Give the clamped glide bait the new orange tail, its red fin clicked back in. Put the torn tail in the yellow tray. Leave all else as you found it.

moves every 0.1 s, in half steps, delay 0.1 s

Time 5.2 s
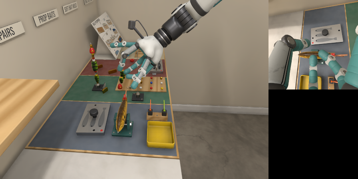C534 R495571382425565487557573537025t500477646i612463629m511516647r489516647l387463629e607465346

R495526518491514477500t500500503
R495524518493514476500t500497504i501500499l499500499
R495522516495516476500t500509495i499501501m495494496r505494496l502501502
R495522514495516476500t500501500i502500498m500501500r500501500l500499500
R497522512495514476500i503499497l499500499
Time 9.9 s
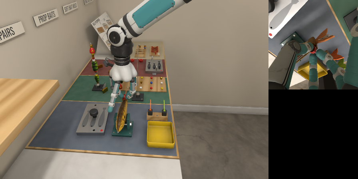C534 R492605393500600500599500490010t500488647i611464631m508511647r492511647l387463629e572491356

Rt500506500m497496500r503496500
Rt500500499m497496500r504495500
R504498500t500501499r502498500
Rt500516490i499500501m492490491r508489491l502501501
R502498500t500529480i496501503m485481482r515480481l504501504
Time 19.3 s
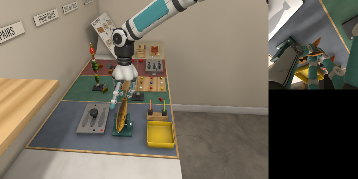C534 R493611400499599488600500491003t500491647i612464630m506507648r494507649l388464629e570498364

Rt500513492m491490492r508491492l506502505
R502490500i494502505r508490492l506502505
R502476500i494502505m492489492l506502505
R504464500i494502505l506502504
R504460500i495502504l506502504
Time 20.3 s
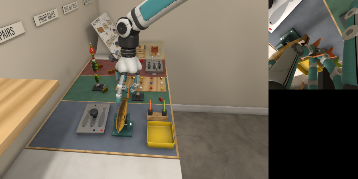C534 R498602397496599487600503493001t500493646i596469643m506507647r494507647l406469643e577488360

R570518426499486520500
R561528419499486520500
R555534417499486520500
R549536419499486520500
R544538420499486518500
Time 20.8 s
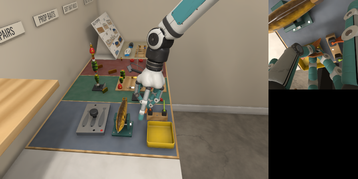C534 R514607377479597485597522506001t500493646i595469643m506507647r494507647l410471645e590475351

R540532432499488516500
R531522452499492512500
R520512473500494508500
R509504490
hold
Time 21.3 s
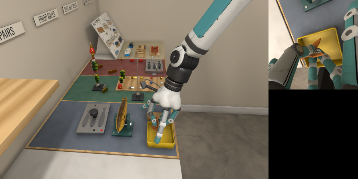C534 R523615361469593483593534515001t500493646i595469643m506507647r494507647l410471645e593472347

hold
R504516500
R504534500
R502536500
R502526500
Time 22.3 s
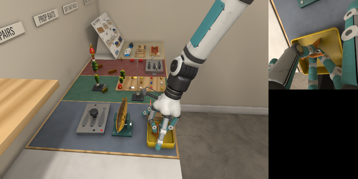C534 R523623361468593482593534515001t500493646i595469643m506507647r494507647l410471645e588475350

R502496500t500503498i501500499m497497498r502498498l501500500
Rt500499500i499500500m500501500r500501500l499500500
Ri498500501l499500500
Rt500499500i497501502m501500500r500500499
R502494500i498501502m501500499r500500499
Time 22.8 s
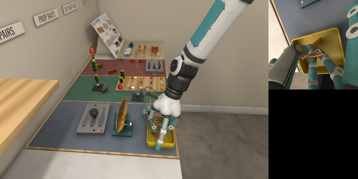C534 R523622361468593482593534515005t500491646i595469643m507508648r493509648l410471645e588475350

R502482502t500497499i502500499m502503499r499502499l496499498
R502472506500502498500t500493500i509497494m503505499r497505500l490497494
R499472524498506492500t500491500i513495490m504506500r496506500l487495492
R496478544499510486500i510496492m503505500r497505500l487495492
R492482570499514480500i511496491l489496492
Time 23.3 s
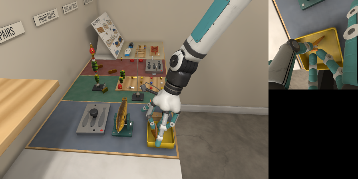C534 R523618363470594483594532513015t500484646i600468640m510512647r490512647l401468640e590474349

R489482588499518474500i510497491r500501500l491497493
R491486600500520472500i508498493
R493490598502520472500l496499496
R498496582503518476500i503499498
R499502562503514480500
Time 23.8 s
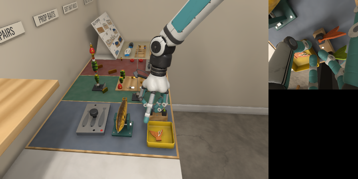C534 R520614386490598485600510498022t500481646i608465633m511515647r489515647l389464631e586479357

R500514534503508488500i504499496
R501526514502504496500i503499497
R502528504
R502524500
R502512500
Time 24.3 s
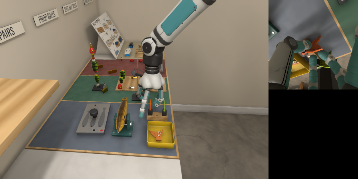C534 R520619395499599487600500490022t500481646i612464630m511515647r489515646l387464629e581486362

R502504498
hold
hold
Rt500501501m499499500r501499500
Rt500504501m497496500r503496500
Rt500505500
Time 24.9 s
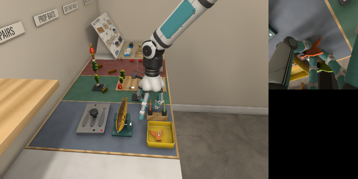C534 R520621395499599488600500490021t500481646i612464630m511515647r489515647l387464629e580487363

Rt500506500m497496500r503496500
Rt500506500m496496500r503496500
Rt500505500m496496500r503496500
Rt500506500m496495500r503495500
Rt500506500m496494501r504495501
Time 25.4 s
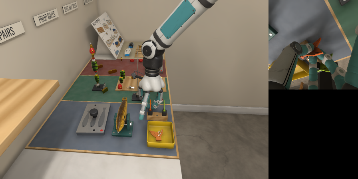C534 R520621395499599488600500490007t500490647i612464630m507510647r493509647l387464629e580487363

R502496500t500501499m495494501r505494501
R502484500t500507495i499500501m495494494r505494495l501500502
R502470500t500514490i494502505m491489488r509490489l504501504
R500462496t500519487m489487485r511487485l506502505
R495460490502500498500t500517489i494502505m489487488r511487488l508503507
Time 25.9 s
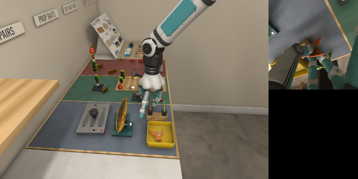C534 R520618395499599488600500490001t500492647i611464631m506507648r494507648l388464630e582485362

R481450479504500494500t500515490i494502505r510487489l507502505
R463438474506500494500i494502505m490486489l504501503
R445436483506500492500i494502504r510487490
R432442498508500492500i494502504l499500500
R425458518508498492500i493502504
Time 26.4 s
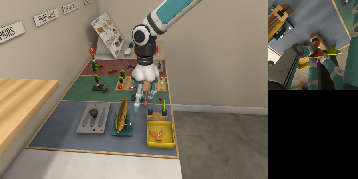C534 R512604390503600492599496490001t500494645i601467639m506507647r494507647l401468641e582482356

R424474534506500494500i493502504
R438496541504500496500t500515490i494502503l501500501
R454512538504500496500i495502502l503501501
R477518525
R493518510i497501501l502501501
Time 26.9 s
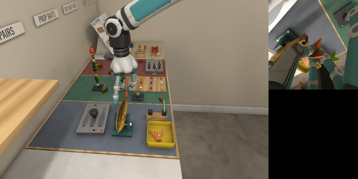C534 R493600398509600498599491490001t500494645i592470644m506507647r494507647l402468641e571494358

R502510504l505502503
hold
hold
hold
R502500500498498502500
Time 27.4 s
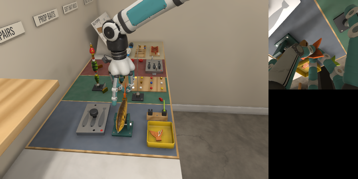C534 R492602400509600498599491490001t500494645i589471645m506507647r494507647l408470644e569496359

R502502500496498502500
R502502500494498502500
R502502500
R502504502496500502500t500516490r510488491l501500500
R502504502
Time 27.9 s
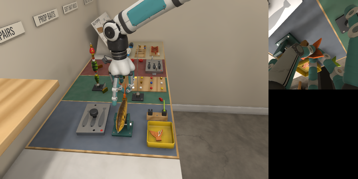C534 R492603400508600495599492492001t500494645i589471645m506507647r494507647l408471644e569497360

R502504502
R502502498l502500501
hold
hold
R504500500
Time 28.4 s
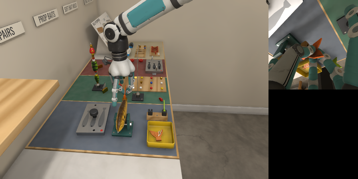C534 R492605400508600494599492492001t500494646i589471645m506508647r494508647l410471645e569498361

hold
R504500502
R502500502
hold
R502502500
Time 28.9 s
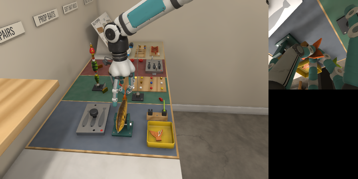C534 R492605400508600494599492492001t500494645i589471645m506508647r494508647l411471646e569498361

hold
hold
hold
R502506500
R502514500498500500500
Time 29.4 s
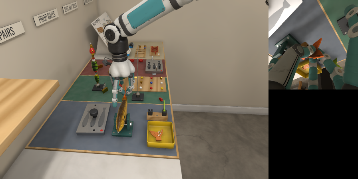C534 R492606400508600494599492492001t500494645i589471645m506508647r494508647l411471646e569498361

R502520502496500500500
R502518502496502500500
R504516502496502500500
R504512502496500500500
Rt500516489m489485489r510488491
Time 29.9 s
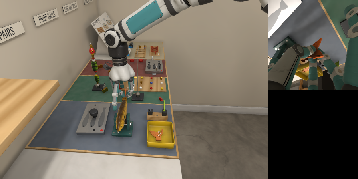C534 R492611400508599491599491491001t500494645i589471645m506508647r494508647l411471646e567502363

R502500500
hold
hold
Rt500512492m491488491r508491493
Rt500504497m497496497r503497498
Rt500499500m500501500r500501500
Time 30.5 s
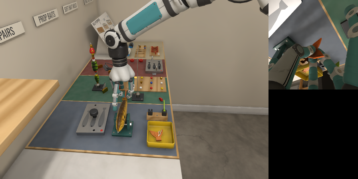C534 R492611400508599490599491492001t500494645i589471645m506508648r494508648l411471646e567503363

hold
Rm500500499r500500499
Rt500499499m500500499r500500499
Rt500497499i503499499m501502499r499502499l497499499
Rt500492500i510497495m503504499r497504499l490497495
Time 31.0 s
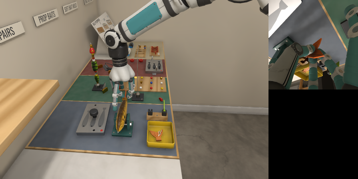C534 R492611400508599490599491492006t500492645i589471645m507510648r493510648l411471645e567503363

Rt500489501i513496492m505506499r496506499l484495490
Rt500488502i513496492m506508500r494508500l485496490
Rt500489501i511496492m506509500r494509500l488496490
Rt500489500i508497494m506509500r493509500l492497493
Rt500492500i507497494m505507500r495507500l494498495
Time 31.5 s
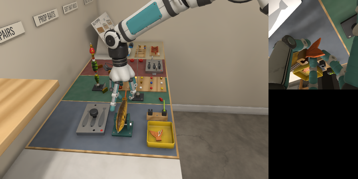C534 R492611400508599490599491492032t500476647i606466635m514519647r486519646l392465634e567502363

Ri505498496m503504500
Ri504499497
hold
R504496500
R504480500
R504460502
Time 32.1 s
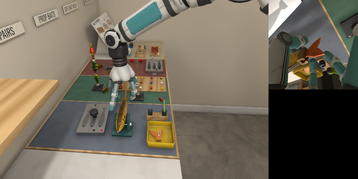C534 R492611400508599490599491492045t500470647i613463629m518525646r482525647l388463629e567502363

R510450507
R515452511
R527468516500490500500
R535482518500478502500
R537492516498470504500
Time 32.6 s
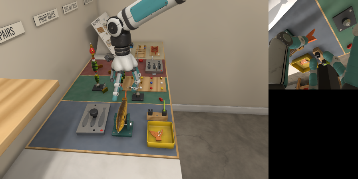C534 R496601402508599491600491497045t500470647i613463629m518525646r482525647l388463629e571496362

R537494516498466504500
R535498514500464504500
R533500512500464506500
R531502512500464506500
R529502512500462504500
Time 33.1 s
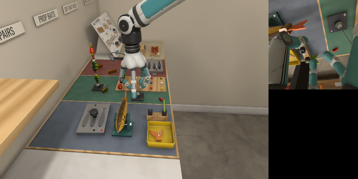C534 R505600406506599492596496529045t500470647i613463629m518525646r482525647l388463629e576491363

R527504512500462504500
R528504510500464504500
R527504512500464504500
R527504512500464504500
R525506511500464504500
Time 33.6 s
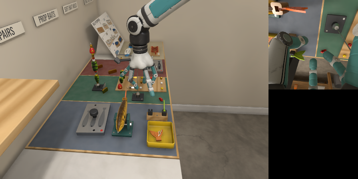C534 R512602410505600494580500560045t500470647i613463629m518525646r482525647l388463630e580487364

R524506509500464502500
R525508511500464502500
R523508513500464504500
R523508511500464504500
R523508511500462504500
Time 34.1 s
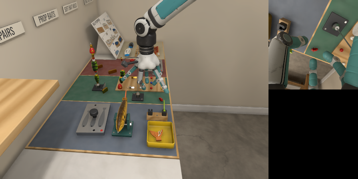C534 R517604413504600495554502584045t500470647i613463629m518525646r482525647l388463630e583486365

R523508513500462502500
R521510513502464502500
R519512513502464504500
R521512511500464504500
R521512513500464502500
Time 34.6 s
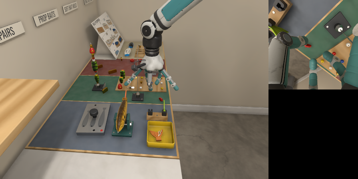C534 R523608416502600497522503598045t500470647i613463629m518525646r482525647l388463630e585485366

R519512515502464502500
R519514515502464502500
R519516515502464502500
R519518517502464502500
R517518519502464502500
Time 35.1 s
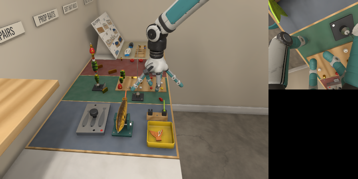C534 R527612420501600499487502599045t500470647i613463629m518525646r482525647l388463630e587485368

R515520519502464502500
R515522519502466502500
R513524515500472502500
R507524510500480500500
R504522506502490500500
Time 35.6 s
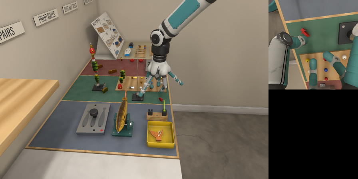C534 R531618425500600499458501591045t500470647i613463629m518525646r482525647l388463630e587488372

R502520500
R502512498
hold
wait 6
R500506500
R498514500
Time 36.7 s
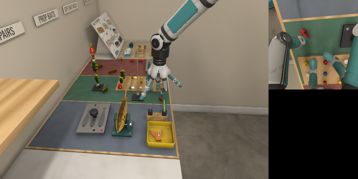C534 R531622426500600500456500590045t500470647i613463629m518525646r482525647l388463630e585490374

R500518500
R502514500
R502506500
R502502498
hold
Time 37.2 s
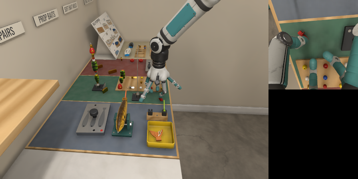C534 R530626426500600500456500590045t500470646i613463629m518525646r482525647l388463630e584492375

hold
R500502500
R500502498
R498502496t500499501
hold
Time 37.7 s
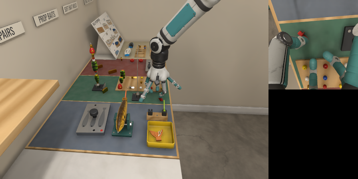C534 R530626426500600500456500590044t500470646i613463629m518525646r482525647l388463630e584493375

R498502498t500498501
R498504498
R498504496t500497501
R498504496
R498504496
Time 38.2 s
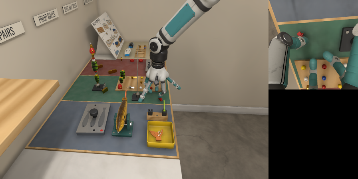C534 R529626425500600500456500590044t500471646i613463629m518525646r482525647l388463630e583493375

R500504496t500496502
R500506496t500495502
hold
R502506496t500494502
R502506496t500493502
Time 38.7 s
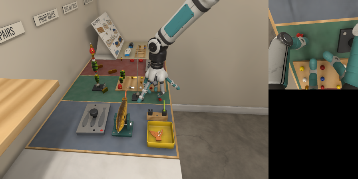C534 R528626425500600500456500590043t500472646i613463629m518525646r482525647l388463630e583493375

R502506496t500493503
R502506494t500492503
R500502496t500500501
R500500498t500502499
R500500500t500503499
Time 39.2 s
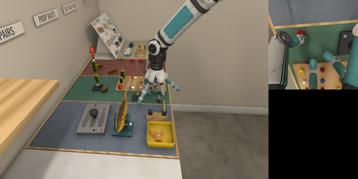C534 R528627424500600500456500590047t500466648i613463629m518525646r482525647l388463630e582494374

R498502500t500503499
hold
R500500498
R500500498
R500500498t500499500
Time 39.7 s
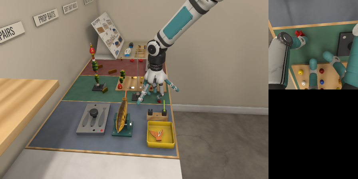C534 R527628424500600500456500590044t500470647i613463629m518525646r482525647l388463630e582494374

R500500498
R500500498
R500498498
R498494498
R498488498
R498478498
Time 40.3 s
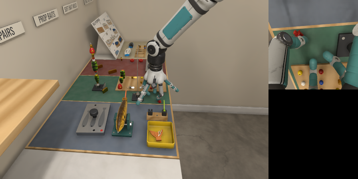C534 R527628423500600500456500590045t500469647i613463629m518525646r482525647l388463630e581494374

R500468498
R502464498
R502476500
R502490500
hold
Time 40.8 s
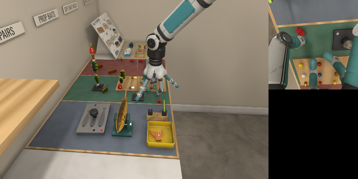C534 R526621423500600500456500590045t500469647i613463629m518525646r482525647l388463630e583491372

hold
R502480500
R502462498
R504458498500490500500
R508466496500478500500
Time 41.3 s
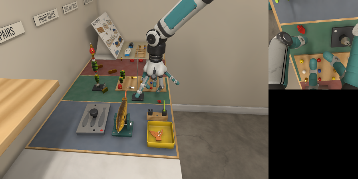C534 R526616423500600500455500589045t500469647i613463629m518525646r482525647l388463630e585488371

R512466497500470500500
R516464495500464500500
R520462495500464500500
R522466493498466500500
R522474493498472500500
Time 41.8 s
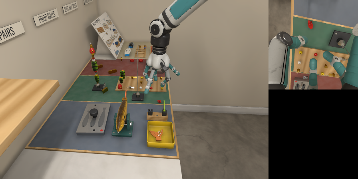C534 R530607422500600500431500572045t500469647i613463629m518525646r482525647l388463630e589483367

R522482493500476500500
R522490493500480500500
R518494495500484500500
R518502495500484500500
R518506495500484500500
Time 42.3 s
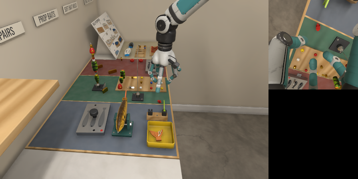C534 R535603420500600500417500556045t500469647i613463629m518525646r482525647l388463630e594478365

R518514493500482500500
R516522493500478500500
R514532493500472500500
R510538493500466500500
R506540494500462500500
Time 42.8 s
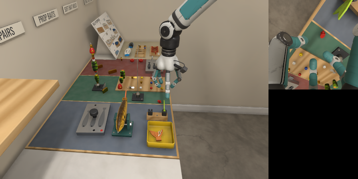C534 R539610419500600500407500537045t500469647i613463629m518525646r482525647l388463630e594479366

R504538494500462500500
R504534496500468500500
R502532498500474500500
R502528498
R502522498502496500500
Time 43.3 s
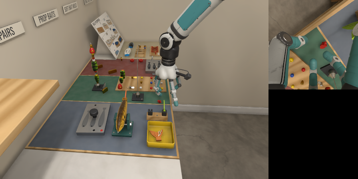C534 R539620418500600499400500508045t500469647i613463629m518525646r482525647l388463630e590483369

R502512498
hold
hold
hold
R498506502
R496514502
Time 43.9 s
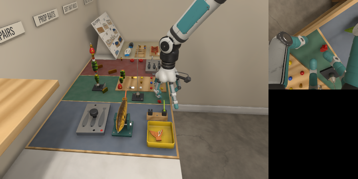C534 R539623418500600500400500507045t500469647i613463629m518525646r482525647l388463630e589484370

R498518502498500502500
R500512502
R502506500
hold
hold
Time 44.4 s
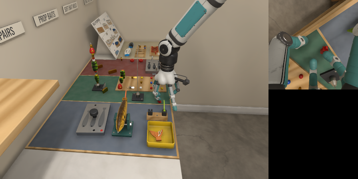C534 R538626418499600499400499507045t500469647i613463629m517524646r482525647l388463630e588487372

hold
R504502498
Rm501501501
R504500496
R504500496
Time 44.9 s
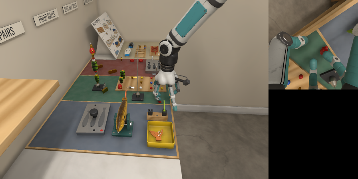C534 R539626418499600499400499507045t500469647i613463629m517524646r482525647l388463630e588487372

R504502496
R504502496m501501501
R506500494
hold
R504502496
